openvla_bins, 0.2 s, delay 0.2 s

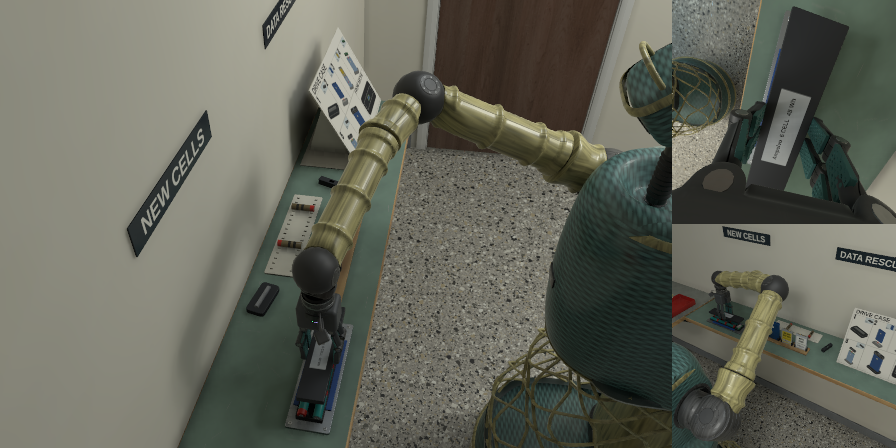R -29 257 1282, 3 74 67, -98 -10 16, 55. Base. Camera 1981, -2 -75 -67

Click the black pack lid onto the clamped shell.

129 131 131 128 128 128 100 128 128 128
